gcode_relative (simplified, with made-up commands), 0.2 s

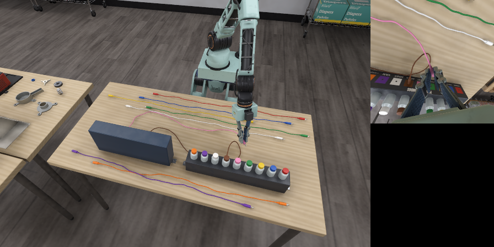R 498 211 96, 25 15 -96, -52 85 0, 11. Base. Camera 1171 133 936, -63 -19 -75, -26 96 -3

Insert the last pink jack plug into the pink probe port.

G91 G1 X20.4 Y-6.6 Z-5.5 A0.2 B0.3 C-8.4 S0.0
